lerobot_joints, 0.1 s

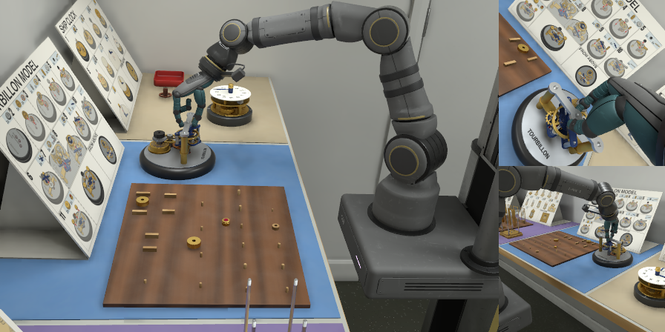R joints 45 18 25 91 23 44 -43, 538 -130 954, 0 9 -100, 99 15 2, 8, tips 13 25 104, 13 53 105, 5 38 53. Torso joints 435. Base. Camera 509 1034 1477, -9 -88 -47, -100 6 6
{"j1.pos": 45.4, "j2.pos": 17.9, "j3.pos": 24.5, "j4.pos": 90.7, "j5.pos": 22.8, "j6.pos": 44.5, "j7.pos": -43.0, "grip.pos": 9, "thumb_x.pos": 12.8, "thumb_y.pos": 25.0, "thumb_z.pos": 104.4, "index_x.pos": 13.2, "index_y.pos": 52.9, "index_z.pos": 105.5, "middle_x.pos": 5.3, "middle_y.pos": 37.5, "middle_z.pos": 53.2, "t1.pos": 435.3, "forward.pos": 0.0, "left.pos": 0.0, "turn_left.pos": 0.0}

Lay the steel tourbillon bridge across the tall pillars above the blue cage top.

{"j1.pos": 45.5, "j2.pos": 18.1, "j3.pos": 24.5, "j4.pos": 90.9, "j5.pos": 22.9, "j6.pos": 44.1, "j7.pos": -43.3, "grip.pos": 0, "thumb_x.pos": 13.8, "thumb_y.pos": 32.7, "thumb_z.pos": 102.3, "index_x.pos": 14.1, "index_y.pos": 45.6, "index_z.pos": 103.3, "middle_x.pos": 5.2, "middle_y.pos": 37.6, "middle_z.pos": 53.1, "t1.pos": 435.3, "forward.pos": -0.1, "left.pos": -0.1, "turn_left.pos": 0.0}
